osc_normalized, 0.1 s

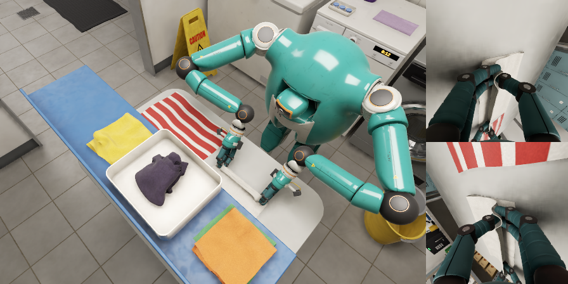R 432 -89 845, 63 10 -77, -78 8 -62, 0, tips 0 -1 145, 12 4 147, -12 6 147. L 432 127 845, 64 -10 -76, 77 9 63, 0, tips 0 0 144, 12 -1 146, -12 -5 148. Base. Camera 845 239 1809, -41 -37 -83, -70 72 2

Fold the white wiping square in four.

[0.012, -0.002, -0.002, -0.002, -0.014, 0.003, 1.00, 0.000, 0.000, 0.000, 0.000, 0.000, 0.000, 0.000, 0.000, 0.000, 0.013, 0.000, -0.002, -0.004, -0.016, -0.001, 1.00, 0.000, 0.000, 0.000, 0.000, 0.000, 0.000, 0.000, 0.000, 0.000, 0.000, 0.000, 0.000]
